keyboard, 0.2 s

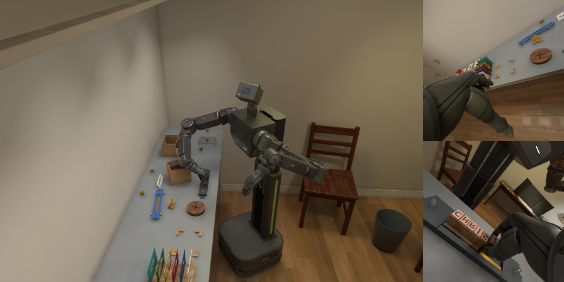R -65 1179 1516, 14 99 -1, 99 -14 -8, 8, tips 13 24 104, 13 52 105, 5 36 56, -8 35 49, -18 34 45. L 186 952 1142, 0 100 0, 91 0 42, 81, tips 13 10 103, 18 -89 104, 3 -90 105, -11 -90 102, -24 -88 86. Base. Camera 2079, -1 50 86, 100 2 0

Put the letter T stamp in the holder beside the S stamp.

R> d1 f2 w1 x8 index 0 1 0 middle 0 1 -1 little 0 0 -1
